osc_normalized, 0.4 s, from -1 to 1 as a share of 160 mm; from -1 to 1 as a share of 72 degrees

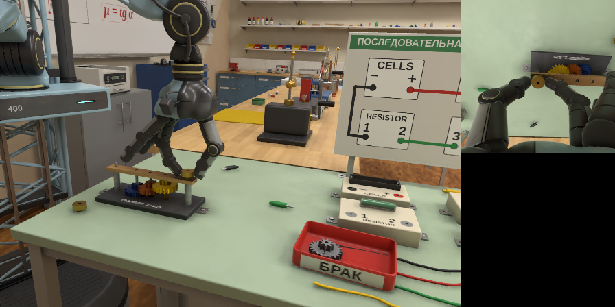R 744 63 915, -1 0 -100, -93 -37 1, 26, tips 0 -26 176, 30 125 157, 0 23 178, -30 125 157. Camera 1235 -384 1148, -62 73 -29, 76 65 3

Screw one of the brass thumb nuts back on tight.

[-0.001, 0.002, -0.001, 0.000, 0.000, -0.436, 0.90, 0.000, 0.054, -0.018, 0.000, -0.069, 0.051, 0.000, -0.075, -0.025, 0.000, -0.069, 0.054]
